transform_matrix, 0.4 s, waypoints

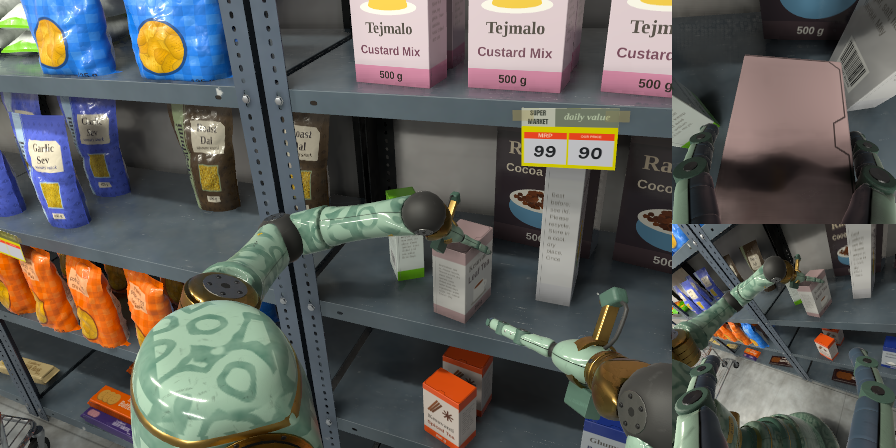R 345 -89 304, 9 93 -35, 90 -23 -37, 83, tips 0 -50 96, 0 49 97. L 490 327 133, 59 39 -71, 55 -84 0, 83, tips 0 48 96, 0 -49 97. Camera 53 -456 697, 23 84 -49, 94 -32 -10
right matrix: 0.429 0.899 0.089 0.345 0.281 -0.227 0.933 -0.089 0.859 -0.375 -0.349 0.304; gripper: 0.083; thumb: 0.000 -0.050 0.096; index: 0.000 0.049 0.097
left matrix: 0.596 0.545 0.590 0.490 0.384 -0.838 0.387 0.327 0.706 -0.004 -0.709 0.133; gripper: 0.083; thumb: 0.000 0.048 0.096; index: 0.000 -0.049 0.097

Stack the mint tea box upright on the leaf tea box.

right matrix: 0.428 0.899 0.090 0.345 0.280 -0.226 0.933 -0.089 0.859 -0.374 -0.349 0.305
left matrix: 0.568 0.566 0.597 0.457 0.384 -0.824 0.416 0.309 0.728 -0.007 -0.686 0.177; thumb: 0.000 0.049 0.096
